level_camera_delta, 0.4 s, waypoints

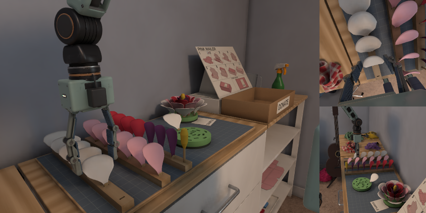R -155 225 431, 1 100 -1, 71 0 71, 76. Base. Camera 1108, -1 25 97, 100 3 0

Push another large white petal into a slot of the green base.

R500501500500500500487 B500500500
